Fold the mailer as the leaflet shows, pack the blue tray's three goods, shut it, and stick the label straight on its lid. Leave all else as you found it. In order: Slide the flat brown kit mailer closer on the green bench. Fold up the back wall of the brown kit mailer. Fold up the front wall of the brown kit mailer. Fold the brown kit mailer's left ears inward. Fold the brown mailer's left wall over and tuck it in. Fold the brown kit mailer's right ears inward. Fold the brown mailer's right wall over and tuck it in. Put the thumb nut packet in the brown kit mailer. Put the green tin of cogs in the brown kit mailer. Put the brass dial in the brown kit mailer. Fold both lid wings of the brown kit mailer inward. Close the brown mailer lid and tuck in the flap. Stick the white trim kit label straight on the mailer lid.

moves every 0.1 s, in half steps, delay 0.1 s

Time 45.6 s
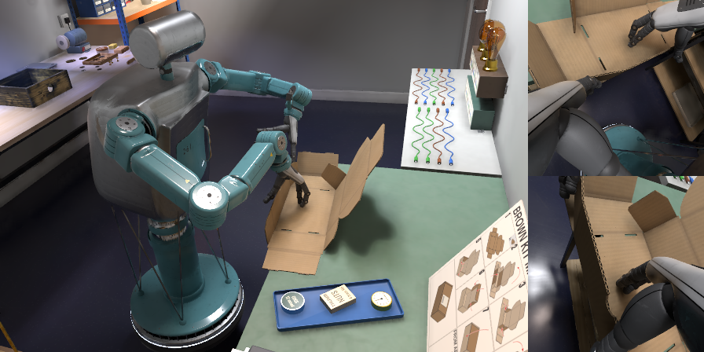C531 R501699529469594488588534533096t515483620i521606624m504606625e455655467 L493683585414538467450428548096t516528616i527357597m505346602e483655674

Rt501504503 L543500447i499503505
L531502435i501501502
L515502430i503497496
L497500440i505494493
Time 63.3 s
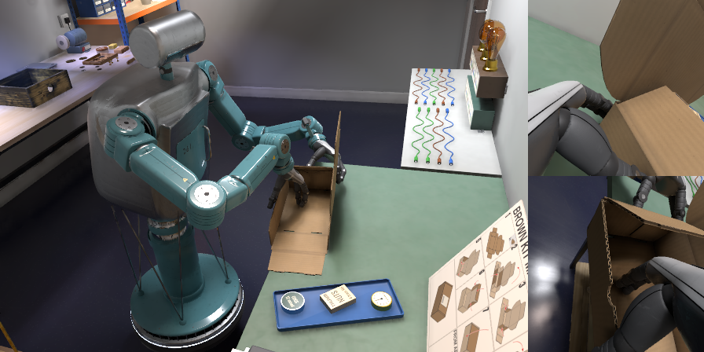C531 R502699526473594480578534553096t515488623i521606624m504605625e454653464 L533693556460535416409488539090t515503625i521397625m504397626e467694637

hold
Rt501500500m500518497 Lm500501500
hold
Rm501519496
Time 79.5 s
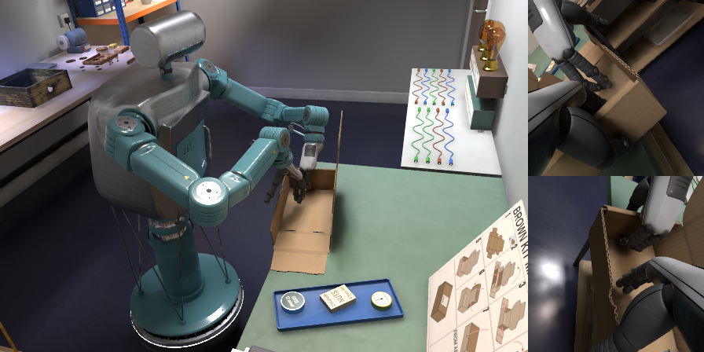C531 R499695527469593480578537550096t515488623i521606624m505606625e455651465 L521702558502600506524493597003t519463622i521445621m509445626e495671636

R495502507500506500500 L499504504500506502500
R493502507500506500500 L501504504500506502500
R493502507500506502500 L500504502502506500500
R495502505500506502500 L500504502502504500500
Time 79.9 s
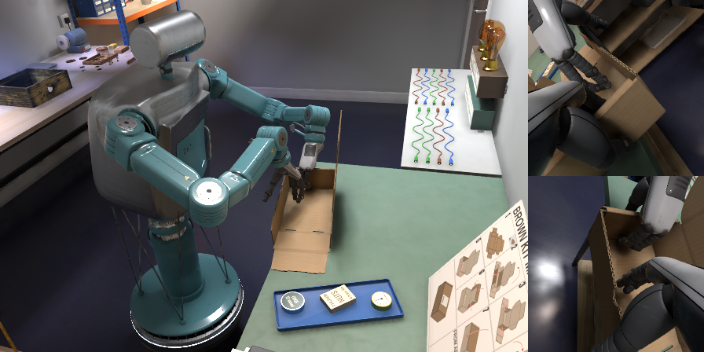C531 R498695529468593481580537547096t515487623i521606624m504607625e455651466 L521702558502600506528494596003t519463622i521445621m509446625e495671636

R497500505500504500500 L500506502500504500500
R496500503 L500510502
L500514502
L500514502502500502500
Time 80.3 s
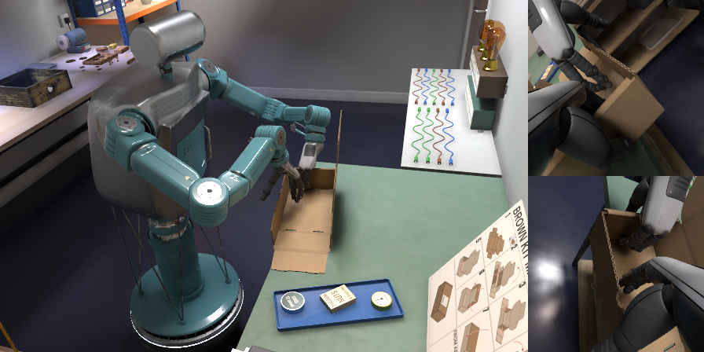C531 R497695530467593482581537545096t515487623i521606624m504607625e456652466 L521702558503600505531494595003t520463622i521445621m509446625e495671636

R502502500
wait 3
Lt500469483m496515492
R502502500
R504502501
hold
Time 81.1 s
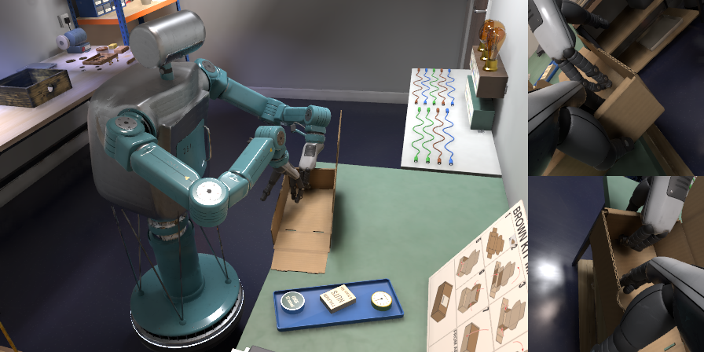C531 R497695529467593482581537545096t515487623i521606624m504607625e456652466 L521702558502600506531494595003t520463622i521445621m509446625e495671636

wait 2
L500514502
R500500500
L500510502
R500502500500502500500 L500504502
R498502502500504500500 L500504502502502500500t499469484
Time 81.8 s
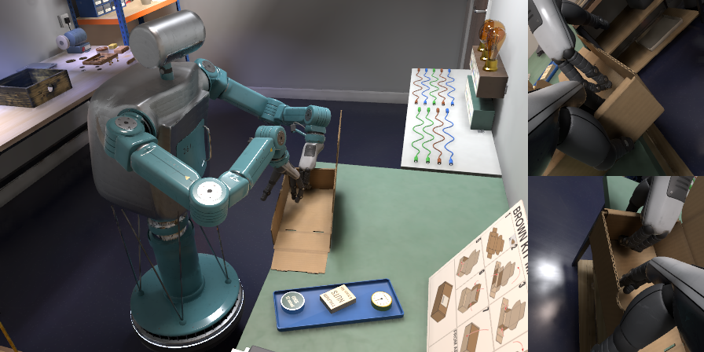C531 R498695530467593482581537545096t515487623i521606624m504607625e456652466 L521702558502600506531494595003t520463622i521445621m509446625e495671636

R495500505500506500500 L500504502502506500500
R495500507500506500500 L501504504502506500500
R495500507500506500500 L503504504500506500500
R495502507500506500500 L503504504500506500500
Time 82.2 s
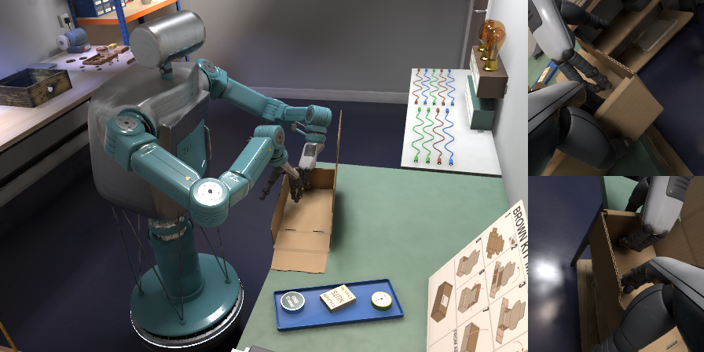C531 R497695531467593484583537541096t515487623i521606624m504607625e456652466 L521702558503600506534494594003t519463622i521445621m509446625e496671635

R495502507500506500500 L503504504502506500500
R495500507500506500500 L500504502502508502500
R495500507500506500500 L500504502502508502500
R495500505500506500500 L500504502502506500500
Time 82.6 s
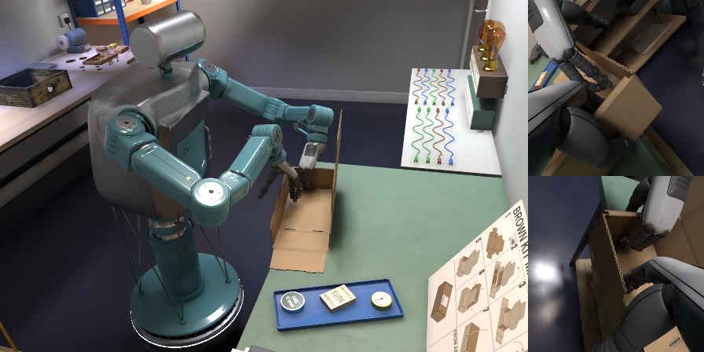C531 R496695532466593485585537537096t515487623i521606624m504607625e456653467 L522702559502600506539494592003t520463622i521445621m509446625e496670635

R497500505500506502500 L500506502502504500500
L500510502500504500500
R500502502 L500514502
hold
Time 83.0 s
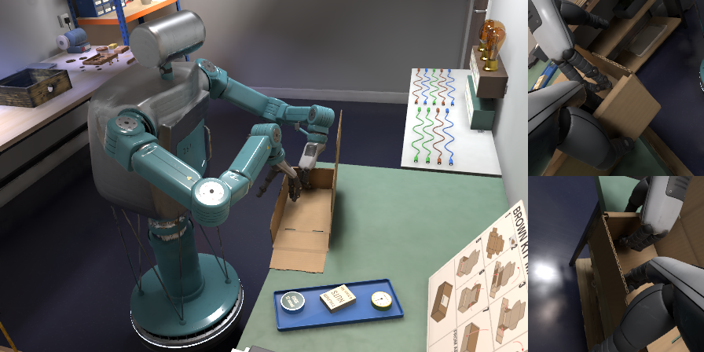C531 R495695533465593486586538535096t515487623i521606624m504607625e456653468 L522702559503600505542494591003t520463622i521445621m508447625e496670634

Lt497469484i499513494m497514493
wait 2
L500512502t498483493i499507497m497508496
L501510504t501500500i500501500m501500500
L501506504t500501500i500499500m501499500
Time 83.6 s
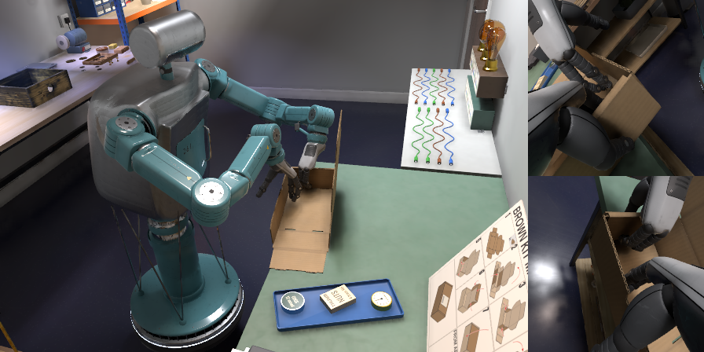C531 R495696533465593486586538535096t515487623i521606624m504607625e456653468 L522703559503600505542494591003t520463622i521444621m507447625e496670634

L500502502t500501500i500499500m501498500
L500494502t499501500i500498500m501498500
L502482502500498500500t499503500i500497501m501497500
L504456501498488500500t497510501i500486503m500487500
